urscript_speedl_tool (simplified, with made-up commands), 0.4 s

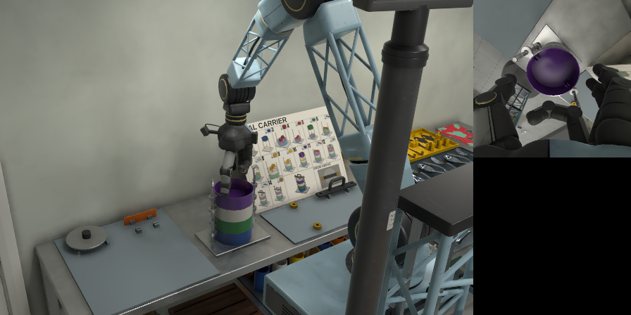R 10 757 1373, -1 100 -3, 30 3 95, 137, tips 0 -82 176, 30 84 178, 0 79 178, -30 -25 119. Base. Camera 972, 1 45 89, 100 -2 0

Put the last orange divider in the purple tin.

speedl(in_tool([-0.001, 0.001, -0.004, 0.00, 0.00, 0.00]), a=5)
rq_move(42)
set_thumb([0.000, 0.028, 0.004])
set_index([0.000, -0.013, 0.002])
set_middle([0.000, -0.022, 0.003])
set_ring([0.000, 0.006, 0.014])
set_base([0.000, 0.000, 0.000])
